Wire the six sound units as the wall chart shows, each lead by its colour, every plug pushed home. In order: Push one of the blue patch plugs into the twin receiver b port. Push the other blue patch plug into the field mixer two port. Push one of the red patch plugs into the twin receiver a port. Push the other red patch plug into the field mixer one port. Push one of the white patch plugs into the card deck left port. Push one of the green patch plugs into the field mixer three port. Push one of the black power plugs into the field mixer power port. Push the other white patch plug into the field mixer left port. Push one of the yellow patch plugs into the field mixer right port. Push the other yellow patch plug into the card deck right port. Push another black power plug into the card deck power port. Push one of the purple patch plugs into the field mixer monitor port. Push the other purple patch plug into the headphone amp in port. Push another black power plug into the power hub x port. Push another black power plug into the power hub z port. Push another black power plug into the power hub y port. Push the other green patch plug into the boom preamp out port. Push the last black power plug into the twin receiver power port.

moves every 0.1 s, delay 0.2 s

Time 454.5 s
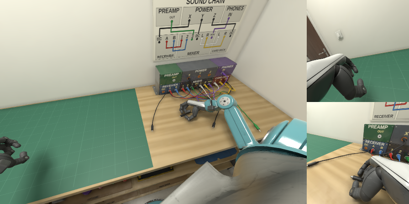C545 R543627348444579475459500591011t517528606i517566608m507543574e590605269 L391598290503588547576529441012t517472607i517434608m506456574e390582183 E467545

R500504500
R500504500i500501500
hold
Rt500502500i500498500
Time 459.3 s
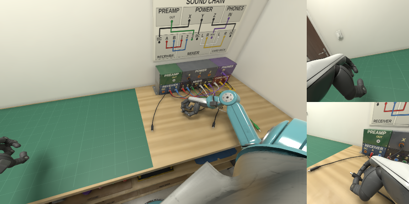C545 R544620348444579475459500591000t521536605i519556607m507544562e592604271 L391598290503588547576529441012t517472607i517434608m506456574e390582183 E467545

R503495503500501500500
R508489507
R512484510500506499500
R514480513500511498500
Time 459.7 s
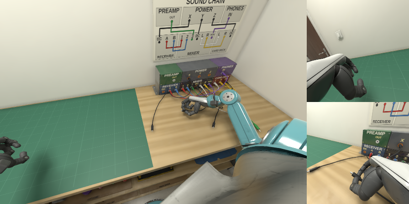C545 R545619349444579475460500592000t522536605i519557607m507544562e592604271 L391598290503588547576529441012t517472607i517434608m506456574e390582183 E467545

R517478514499517497500
R520476516499522497500
R521479516499524497500t500513493i503487492m500501501
R520482516498524497500t500516491i503485490
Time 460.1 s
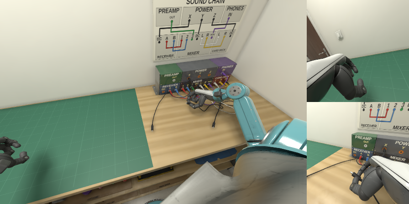C545 R550611354443580483474502597000t522536605i519557607m507544562e595602274 L391598290503588547576529441012t517472607i517434608m506456574e390582183 E467545

R520485516497524497500t500519489i504483488
R520487515497524497500t501521487i505480486
R520489515497525497500t501523485i505478483e496500511
R520491516497525497500t501525482i506476480
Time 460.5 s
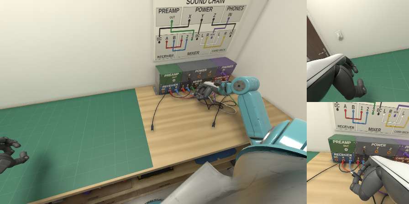C545 R560603363444583503515506599000t522537605i519557607m507545563e596601276 L391598290503588547576529441012t517472607i517434608m506456574e390582183 E467545

R520493517497525497500
R520494517497525498500
R520496517496524499500t501524483
R520497518496524499500
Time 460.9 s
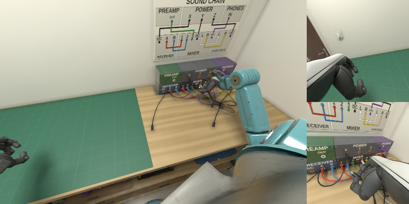C545 R570599370452585519550509586000t522538605i519557607m507545563e595600281 L391598290503588547576529441012t517472607i517434608m506456574e390582183 E467545

R521498520496525499500
R521500521496525499500
R520502523496524499500
R520503525496523500500
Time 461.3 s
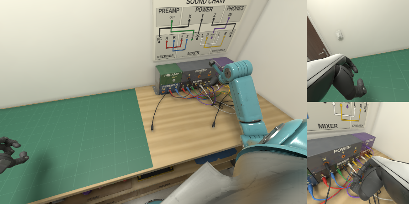C545 R579598379461587530578513561000t522538605i519557607m507545563e593597290 L391598290503588547576529441012t517472607i517434608m506456574e390582183 E467545

R521505530497522501500
R522507534497520501500
R521509534498513500500
R518509531e498484518
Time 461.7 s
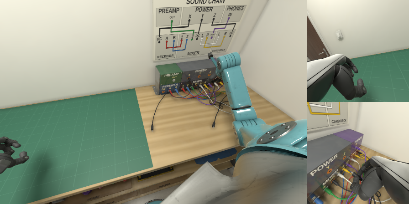C545 R587599389471589536592517534000t522538605i519557607m507545563e589592302 L391598290503588547576529441012t517472607i517434608m506456574e390582183 E467545

R513508523
R509505516
R504503510
R502502506t500523485
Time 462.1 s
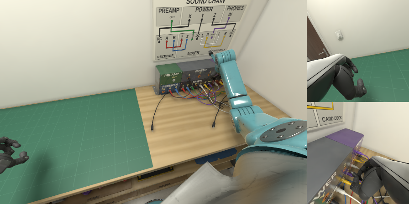C545 R596603402475590537596518523000t522538605i519557607m507545563e587585311 L391598290503588547576529441012t517472607i517434608m506456574e390582183 E467545

R501501503t499519488i505479483m500500498
Rt499516491i504482486
Rt499512494i504485490m500501498
Rt499510496i503487492
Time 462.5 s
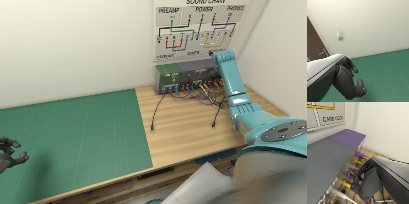C545 R597604405475589537596517523000t521537605i519557607m507545562e586584312 L391598290503588547576529441012t517472607i517434608m506456574e390582183 E467545

Rt499510495m500500501
hold
hold
hold
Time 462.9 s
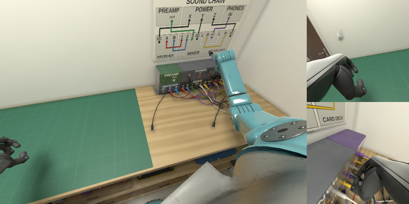C545 R597604405475589537596517523001t519536606i519556607m507546561e586584312 L391598290503588547576529441012t517472607i517434608m506456574e390582183 E467545

hold
R499501502
R497501503
R497500504
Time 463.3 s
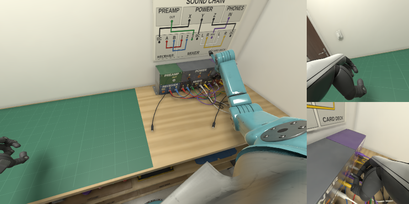C545 R597604405475589537596517523001t519535606i519556607m507546562e586584312 L391598290503588547576529441012t517472607i517434608m506456574e390582183 E467545

R498500504
R500500504
R500500503
R499500502
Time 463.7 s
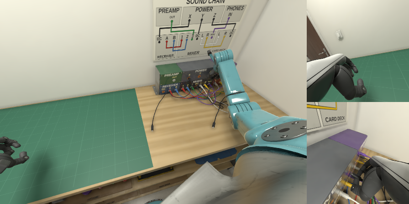C545 R596604407475589537596517523001t519535606i519556607m507546562e585583314 L391598290503588547576529441012t517472607i517434608m506456574e390582183 E467545

R499500502
R499500502
R500499502
R500499502t501514493i503487491
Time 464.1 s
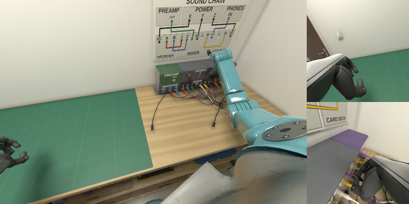C545 R596604408475589537596517523001t519535606i519556607m507546562e585582314 L391598290503588547576529441012t517472607i517434608m506456574e390582183 E467545

R500499502t502517491i504484489m500499501
Rt502519488i504482487
Rt503522486i505480485
Rt503524484i506478483
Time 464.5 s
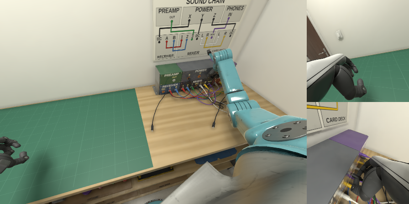C545 R596604408475589537596517523000t519536606i519556607m507545562e585582315 L391598290503588547576529441012t517472607i517434608m506456574e390582183 E467545

Rt503526482i506476480
hold
hold
hold
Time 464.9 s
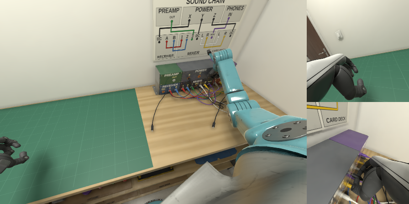C545 R596604408475589537596517523000t518537606i519557607m507545563e585582315 L391598290503588547576529441012t517472607i517434608m506456574e390582183 E467545

R498500503500503500500
R496500505499506500500
R495499505499506500500
R495499506500504499500
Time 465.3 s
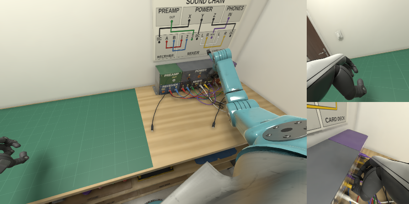C545 R596604409476590537596517520000t517537605i519557607m507545563e584582316 L391598290503588547576529441012t517472607i517434608m506456574e390582183 E467545

R496499506
R496499507500500500500
R495500508
R495500509
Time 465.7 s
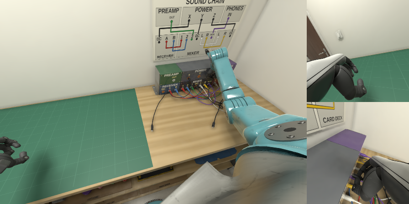C545 R595604409479590538598517514000t517537605i519557607m507545563e581580318 L391598290503588548576529441012t517472607i517434608m506456574e390582183 E467545

hold
R496499504
R498500502
R499500499
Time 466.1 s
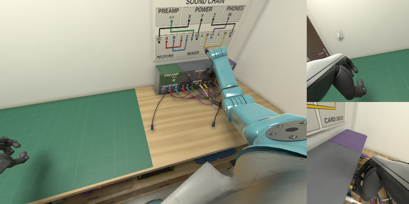C545 R595604411479590538598517514000t516538605i519557607m507545563e580579319 L391598290503588548576529441012t517472607i517434608m506456574e390582183 E467545

R499500499
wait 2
R499500501500500500500t503513493i503486492
R500500500t499500500i500499500
R500498499t500499500i500501500
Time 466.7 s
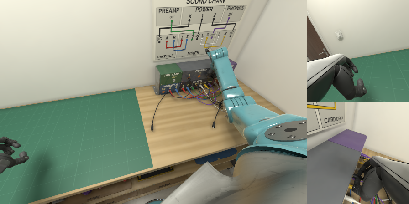C545 R596604410479590538597517514000t517537605i519557607m507545563e581580318 L391598290503588547576529441012t517472607i517434608m506456574e390582183 E467545

R501495496t500501499i500499499
R503489492t500500499i500499499
R506483488t500499499i500500499
R507480483t500492501i499506499m500499503
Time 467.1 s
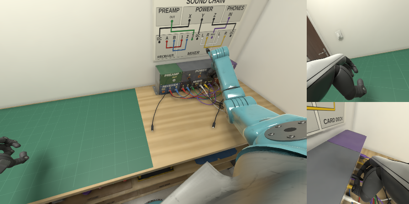C545 R596603409479590538597517514002t516535606i518559608m507545563e582580318 L391598289503588547576529441012t517472607i517434608m506456574e390582183 E467545

R508481480500500500500i499507500m500499506
R505488486t501495501i499505501m500500506
R502495495m500500506
Rm499500505
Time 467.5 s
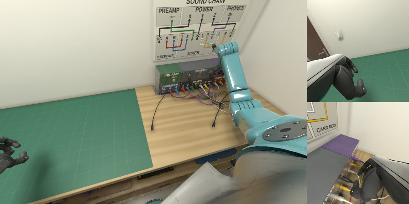C545 R599595403479590538597517515009t516530606i518563607m507544566e586581315 L391598290503588547576529441012t517472607i517434608m506456574e390582183 E467545

Rm499500504
Re504497499
Re513492497
Rm500500501e521487495
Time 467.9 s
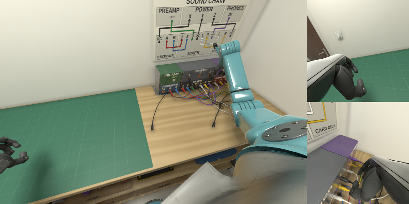C545 R599594401479590538597517514011t517528606i517565608m506544573e587581314 L391598290503588547576529441012t517472607i517434608m506456574e390582183 E467545

Re524483495
Re523480495
R500500500e520480496
Re512487497
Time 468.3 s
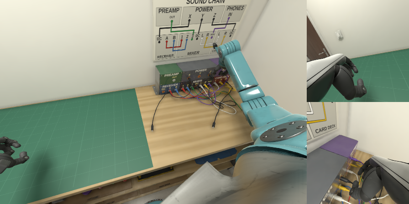C545 R599594401479590538598517514011t517528606i517565608m506543574e595576312 L391598290503588547576529441012t517472607i517434608m506456574e390582183 E467545

hold
hold
hold
R501500493500499500500
R502499486500497500500
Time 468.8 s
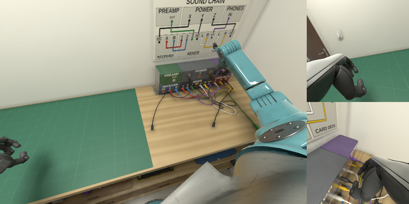C545 R599594402479590538598517514011t517528606i517565608m506543574e600570311 L391598290503588547576529441012t517472607i517434608m506456574e390582183 E467545

R502500482501492500500
R501501482502485500500
R499503479502479499500
R498503477502476499500
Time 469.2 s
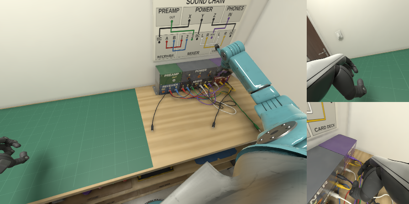C545 R600594397477590538597517520011t517528606i517565608m506543574e604572306 L391598290503588547576529441012t517472607i517434608m506456574e390582183 E467545

R498504476503474500500
R498505477503474500500
R498506478503474500500
R496506479503474501500
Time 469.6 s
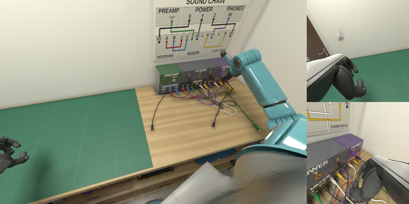C545 R598595388467589532586515548011t517528606i517565608m506543574e609579293 L391598290503588547576529441012t517472607i517434608m506456574e390582183 E467545

R496506479503473501500
R496506480503473501500
R495507480503474501500
R495507480502474502500
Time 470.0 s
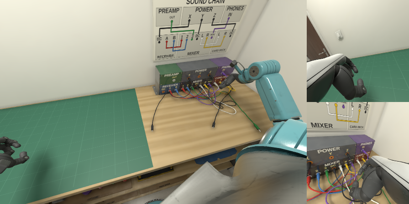C545 R596598377455587519557511581011t517528606i517565608m506543574e610585281 L391598290503588547576529441012t517472607i517434608m506456574e390582183 E467545

R495507480502473502500
R495508481502473502500
R494508481502473503500
R494508481502473503500
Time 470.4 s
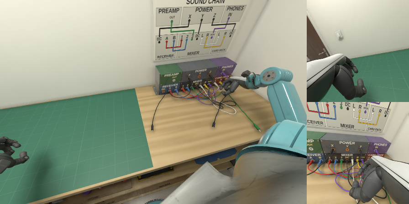C545 R594600369449586506526509596011t517528606i517565608m506543574e611587276 L391598290503588547576529441012t517472607i517434608m506456574e390582183 E467545

R494508482501473503500
R494509482501474503500
R494509482501474503500
R493510481500473503500
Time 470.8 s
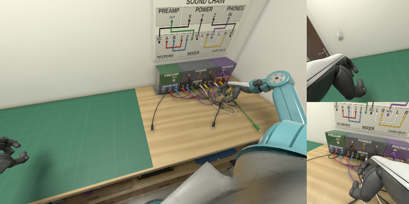C545 R591604359447583485481506598011t517528606i517565608m506543574e611586276 L391598290503588547576529441012t517472607i517434608m506456574e390582183 E467545

R493510482500473503500
R493510482500473503500
R493511482499473503500e503489513
R493512482499475502500e507484512
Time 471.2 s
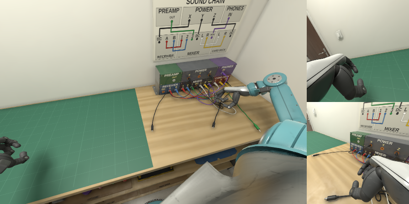C545 R588608350453581466444502583011t517528606i517565608m506543574e611584280 L391598290503588547576529441012t517472607i517434608m506456574e390582183 E467545

R494512485499479502500e506485509
R495512487499484502500e505488507
R496512490499491501500e502496501
R497511493e500502496
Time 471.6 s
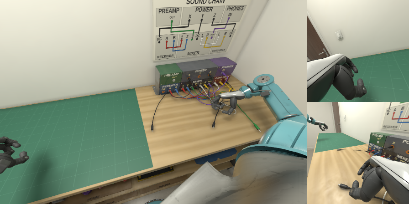C545 R586613342465579450418500557011t517528606i517565608m506543574e613579285 L391598290503588547576529441012t517472607i517434608m506456574e390582183 E467545

R499507496
R500504499
hold
hold
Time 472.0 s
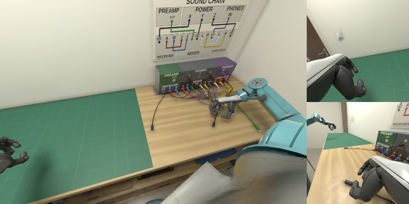C545 R585617339469579447414500550011t517528606i517565608m506543574e614578285 L391598290503588547576529441012t517472607i517434608m506456574e390582183 E467545

hold
R497500494500501500500
R493502488
R491507484501502500500
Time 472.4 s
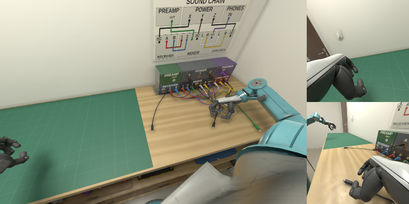C545 R585618338469579447414500551011t517528606i517565608m506543574e614578285 L391598290503588547576529441012t517472607i517434608m506456574e390582183 E467545

R491511485
R495514490500502500500
R498514496
R500514499
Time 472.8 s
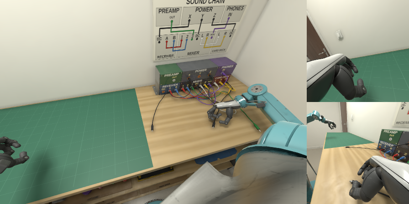C545 R581621332468579448415500553011t517528606i517565608m506543574e614582277 L391598290503588547576529441012t517472607i517434608m506456574e390582183 E467545

R500512501
R500509501
R501507501
R501506501
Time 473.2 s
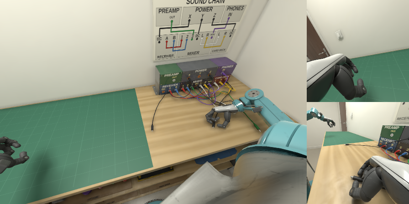C545 R581627332467579448415500553011t517528606i517565608m506543574e613584276 L391598290503588547576529441012t517472607i517434608m506456574e390582183 E467545

R500504500
hold
Rt500503500i500498500
Rt500505500i501495500
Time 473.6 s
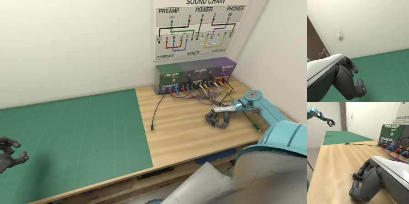C545 R581628332467579448415500553011t518528606i518565607m506543573e612584277 L391598290503588547576529441012t517472607i517434608m506456574e390582183 E467545

hold
Ri500495500
R500503499t499502500i500495500
Ri499500500
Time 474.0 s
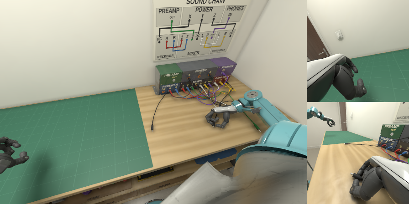C545 R581628332467579449415500553005t518532606i518561607m506543573e612584277 L391598290503588547576529441012t517472607i517434608m506456574e390582183 E467545

Rt500502500
Rt500503500i500502500
Rt500503499i501496499
Rt501514492i503485492m500500498
